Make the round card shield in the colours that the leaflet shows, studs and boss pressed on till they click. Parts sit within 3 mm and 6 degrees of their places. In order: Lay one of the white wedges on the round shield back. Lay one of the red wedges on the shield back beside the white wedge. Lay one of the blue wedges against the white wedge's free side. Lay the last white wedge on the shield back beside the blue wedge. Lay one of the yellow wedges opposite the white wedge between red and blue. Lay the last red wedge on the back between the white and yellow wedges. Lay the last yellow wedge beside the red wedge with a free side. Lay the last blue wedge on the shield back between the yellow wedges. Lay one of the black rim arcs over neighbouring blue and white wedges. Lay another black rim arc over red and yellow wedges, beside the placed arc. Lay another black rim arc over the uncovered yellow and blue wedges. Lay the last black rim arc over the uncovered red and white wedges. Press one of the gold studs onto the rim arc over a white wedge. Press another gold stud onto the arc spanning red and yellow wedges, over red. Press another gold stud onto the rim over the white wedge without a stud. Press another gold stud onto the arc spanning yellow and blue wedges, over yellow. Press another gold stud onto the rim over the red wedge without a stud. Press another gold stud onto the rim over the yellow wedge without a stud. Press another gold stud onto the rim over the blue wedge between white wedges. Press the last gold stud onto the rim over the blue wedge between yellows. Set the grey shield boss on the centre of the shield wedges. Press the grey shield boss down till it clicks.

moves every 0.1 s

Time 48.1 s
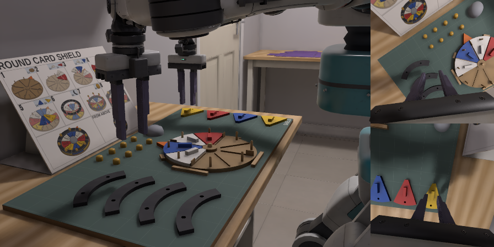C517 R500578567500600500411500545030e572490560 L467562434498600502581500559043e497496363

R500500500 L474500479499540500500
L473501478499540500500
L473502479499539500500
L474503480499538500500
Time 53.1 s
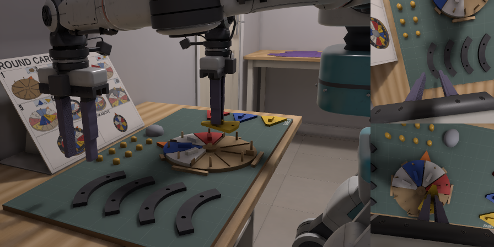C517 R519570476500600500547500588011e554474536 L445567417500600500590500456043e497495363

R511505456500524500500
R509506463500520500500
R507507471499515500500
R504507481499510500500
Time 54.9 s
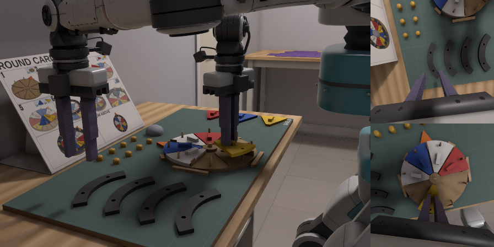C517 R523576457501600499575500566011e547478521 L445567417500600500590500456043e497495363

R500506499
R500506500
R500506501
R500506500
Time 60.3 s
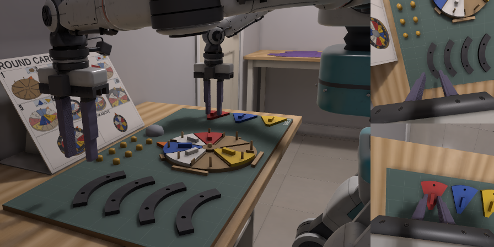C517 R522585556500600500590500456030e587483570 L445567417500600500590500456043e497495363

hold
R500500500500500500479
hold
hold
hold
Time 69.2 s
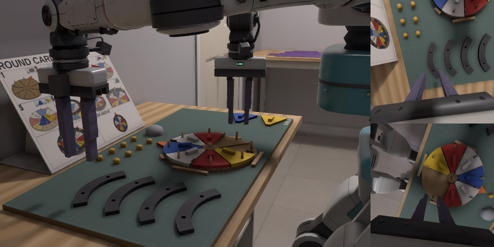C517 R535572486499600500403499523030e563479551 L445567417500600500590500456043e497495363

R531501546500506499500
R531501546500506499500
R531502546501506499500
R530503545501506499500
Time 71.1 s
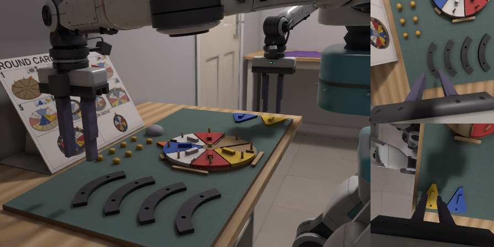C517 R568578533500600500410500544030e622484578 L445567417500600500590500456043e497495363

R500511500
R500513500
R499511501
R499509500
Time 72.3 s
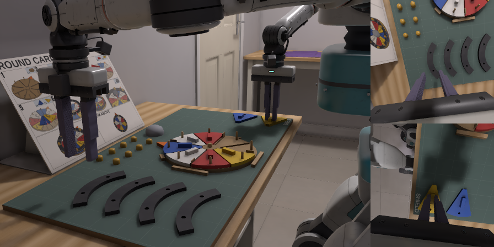C517 R568585534500600500411500545011e620487578 L445567417500600500590500456043e497495363

hold
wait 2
R500486500
R499472499
R496473495
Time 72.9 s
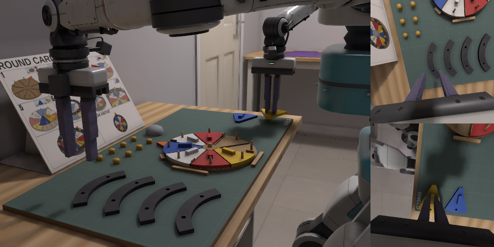C517 R567577533500600500411500545011e622485578 L445567417500600500590500456043e497495363

R492481489500502500500
R482485476500505500500e464489496
R472486464500508500500e445486492
R468489458500509500500e437490485
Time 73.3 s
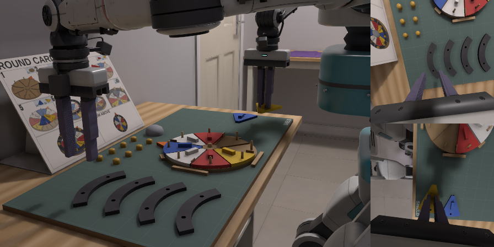C517 R558570521500600501415500552011e607480577 L445567417500600500590500456043e497495363

R467493457499509500500e439494479
R468496457499508500500
R468498457499508500500
R467500456500509500500
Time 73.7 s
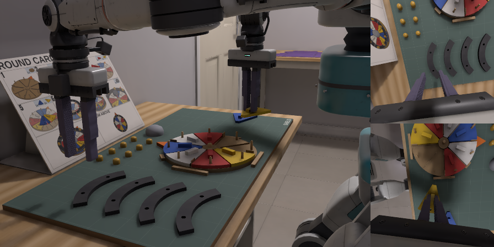C517 R543569503501600500422501563011e581479566 L445567417500600500590500456043e497495363

R467501457500509501500
R469503459499508501500
R471505462499508501500
R475507469500506501500e474506470
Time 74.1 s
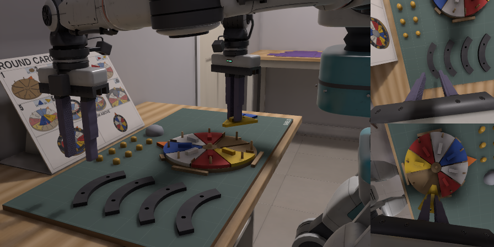C517 R529570485501600500431500572011e563482551 L445567417500600500590500456043e497495363

R481508476500505501500e482504477
R488509485e489505485
R493508492e495504493
R497505497499501501500
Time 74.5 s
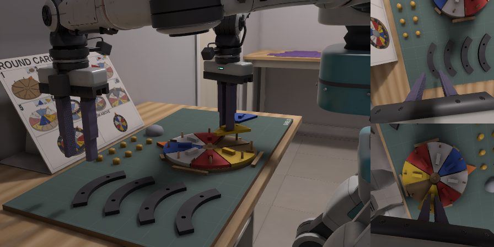C517 R525574479500600500434500575011e557484543 L445567417500600500590500456043e497495363

hold
hold
hold
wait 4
R500502501501499499500
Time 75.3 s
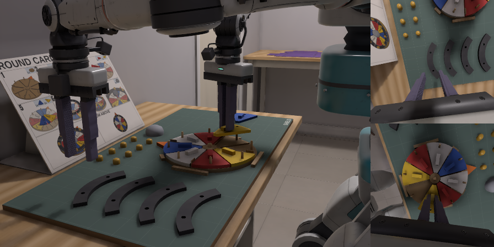C517 R525574479500600500434500575011e557484544 L445567417500600500590500456043e497495363

R500504501
R500505500
R500505500
R500506500
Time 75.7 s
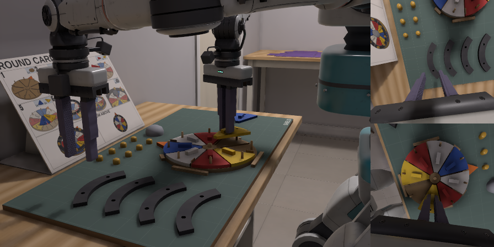C517 R525576480501600500434500575011e557485543 L445567417500600500590500456043e497495363

R500506500
R500505500
R500505500
R500506500
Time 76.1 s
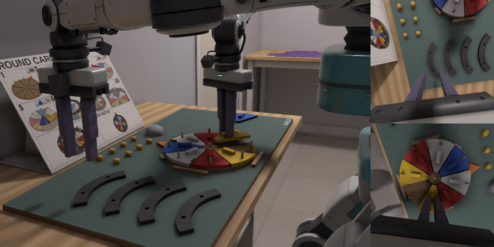C517 R525579480501600500434500575011e556486543 L445567417500600500590500456043e497495363

R500506500
R500505500
R500505500
R500506500
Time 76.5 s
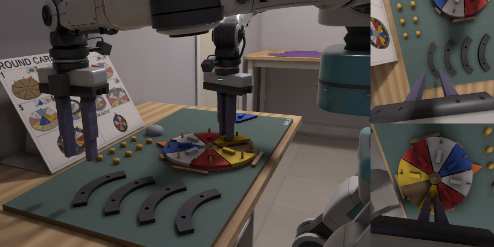C517 R525581480501600500434500575011e556488542 L445567417500600500590500456043e497495363

R500505500
hold
hold
R500501500500500500512
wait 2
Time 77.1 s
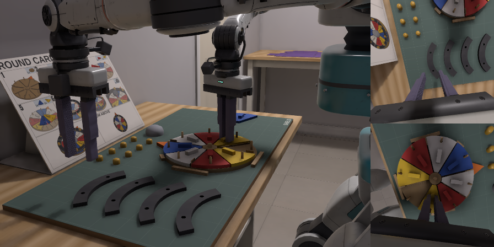C517 R525582480501600500434500575011e556489542 L445567417500600500590500456043e497495363

hold
hold
hold
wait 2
R500489500
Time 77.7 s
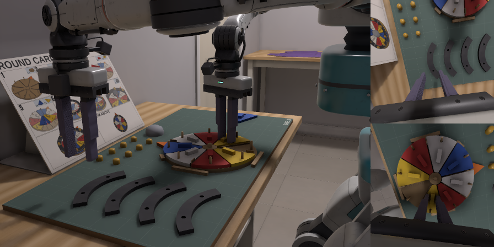C517 R525582480501600500434500575023e556489542 L445567417500600500590500456043e497495363

R500479501500500500507
R503479509500498500500
R506484520500496500500
R510489534500495500500
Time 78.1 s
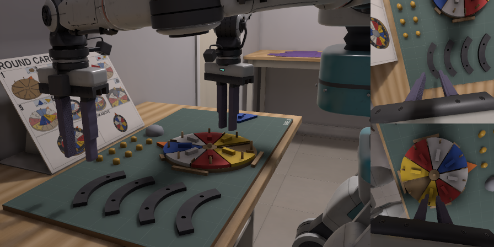C517 R526574484500600500431500573023e559484547 L445567417500600500590500456043e497495363

R513493545500493500500
R514496550500491500500
R514497550500491500500
R515499549500492499500e538494529
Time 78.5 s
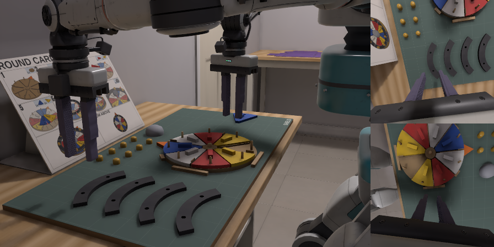C517 R532572505499600500423500564030e575481562 L445567417500600500590500456043e497495363

R515501550501492499500
R515502550501492500500
R515503550500492500500
R514505547500492500500
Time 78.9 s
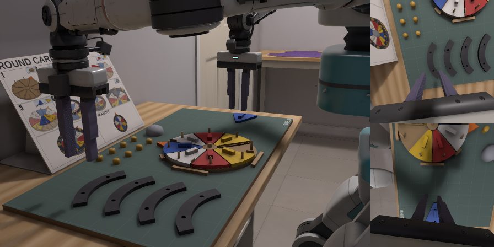C517 R539573527500600500416500554030e594481573 L445567417500600500590500456043e497495363

R512506543501492499500
R510508535501493499500e523501507
R508509528501495500500
R505508518
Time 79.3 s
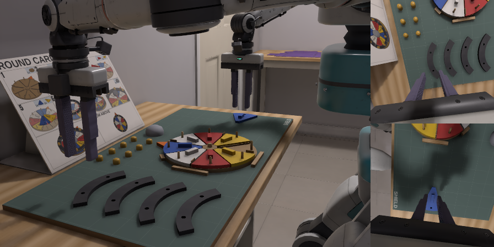C517 R544576542500600500411500545030e606482576 L445567417500600500590500456043e497495363

R503507509500499500500
R501505504
hold
hold
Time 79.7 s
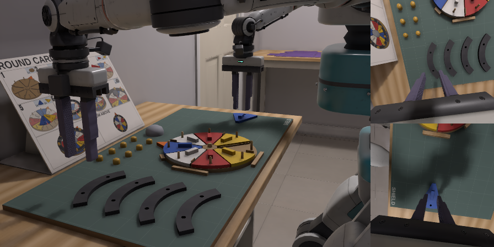C517 R545578545500600500410500544030e608483577 L445567417500600500590500456043e497495363

hold
hold
R499505499
R499511498
R500513499
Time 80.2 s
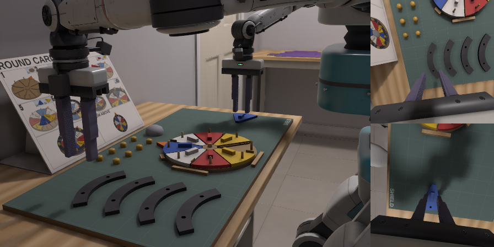C517 R545581544500600500410500544030e607484577 L445567417500600500590500456043e497495363

R500511500
R500509500
R499506500
R500503500
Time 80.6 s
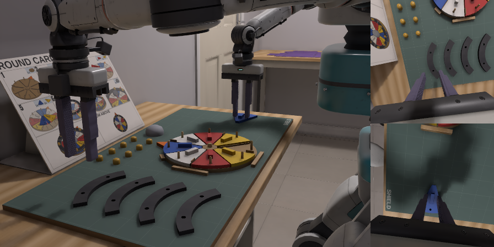C517 R545584545500600500410500544030e606486576 L445567417500600500590500456043e497495363

hold
hold
R500500500500500500479
hold
hold
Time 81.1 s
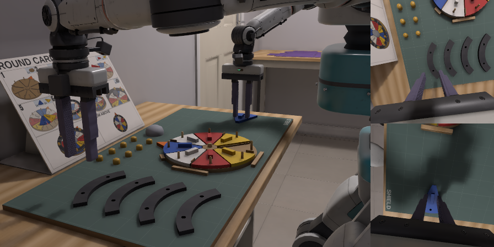C517 R545585544500600500410500544024e606486576 L445567417500600500590500456043e497495363

hold
hold
hold
R500485500500500500497
R499472499
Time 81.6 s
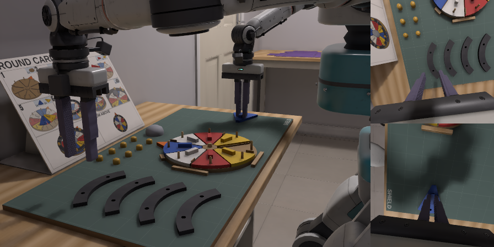C517 R545582544500600500410500544011e606485577 L445567417500600500590500456043e497495363

R498473493500503500500
R497481485500507499500
R495485473500512499500e482490495
R493488461500517500500e472490491
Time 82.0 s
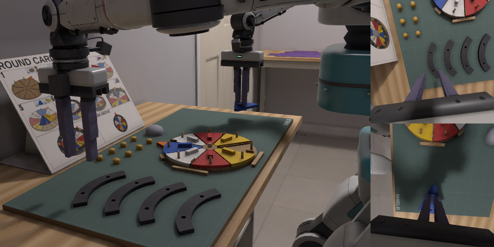C517 R543572538500600500415500553011e603481576 L445567417500600500590500456043e497495363

R492491457500519500500
R492494457500519500500
R491496456500519500500
R491497456500519500500
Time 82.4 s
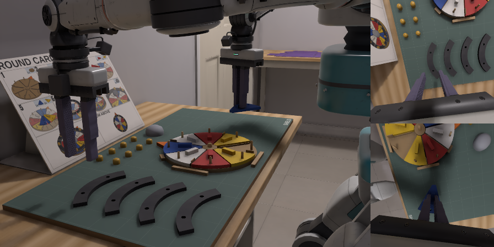C517 R539569519500600501434500575011e588479570 L445567417500600500590500456043e497495363

R492498456499519500500
R492499457499519500500
R492499457500520501500e467498475
R491500457500520501500e467498471
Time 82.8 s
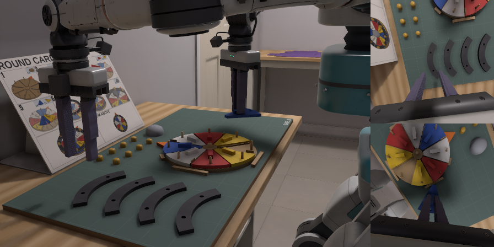C517 R535569499500600501459500591011e573479560 L445567417500600500590500456043e497495363

R491501457500519500500
R492503457499519500500
R492504458499518501500
R492504461499517501500
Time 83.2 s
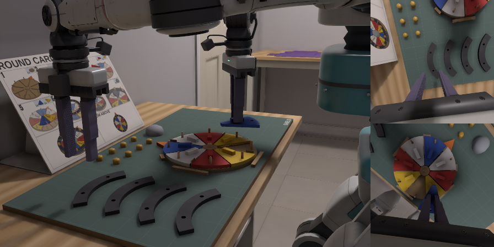C517 R531570481500600500486500599011e559481547 L445567417500600500590500456043e497495363

R494506467500515500500
R495507474500512500500
R496507482499508501500
R498507490499504501500
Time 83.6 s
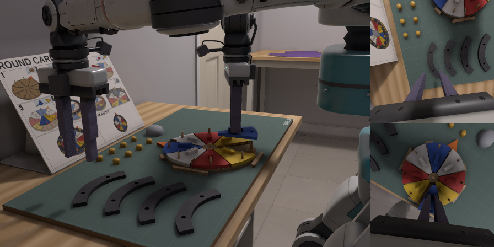C517 R529573469500600500505500600011e553484537 L445567417500600500590500456043e497495363

R499505496
hold
R500500500500500500500
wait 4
R500501501
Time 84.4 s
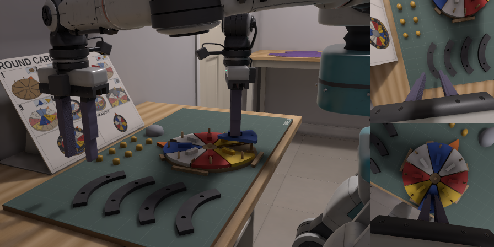C517 R528574468500600500506500600011e552485536 L445567417500600500590500456043e497495363

R500502501
R500504500500501500500
R500505500
R500505500
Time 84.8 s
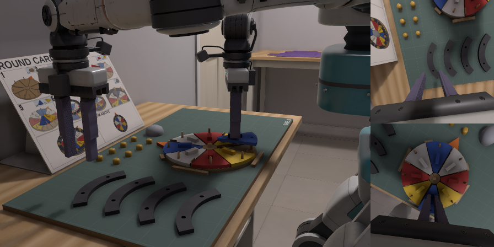C517 R528576468500600500507500600011e552486536 L445567417500600500590500456043e497495363

R500504500
R500504500
R500505500
R500505499
